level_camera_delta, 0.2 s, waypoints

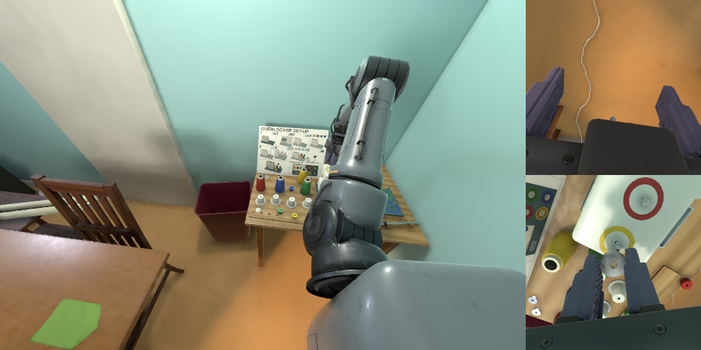R 345 567 686, 0 100 0, 54 0 -84, 25. L -302 790 -54, 0 100 0, 7 0 100, 94. Base. Head -86 44. Camera 798, 0 69 72, 100 0 0

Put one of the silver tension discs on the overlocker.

R505512498500500500475 L500500500500500500500 B500500500
